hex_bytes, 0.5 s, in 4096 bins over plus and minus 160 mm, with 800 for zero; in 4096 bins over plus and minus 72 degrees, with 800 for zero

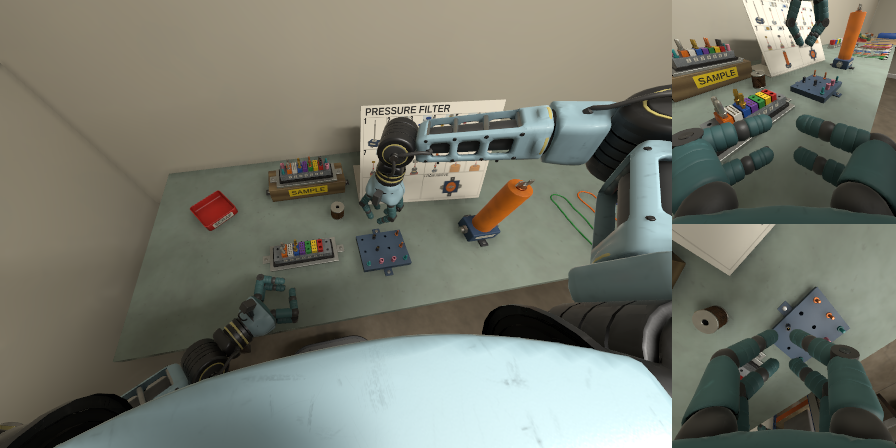R 114 490 338, 1 100 -1, 82 -1 -57, 11, tips 19 -14 131, 19 14 131, -19 13 131, -19 -13 131. L -108 549 162, 63 22 74, 76 0 -65, 20, tips 19 18 109, 19 -18 109, -19 -18 109, -19 18 109. Base. Head -11 58. Camera 624, 0 85 53, 100 0 0

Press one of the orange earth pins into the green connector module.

A0B9F2B018117F7851E57800800800800800800800800800800800800802806806800800800D2E800800800800800800800800800800800800800800800800800
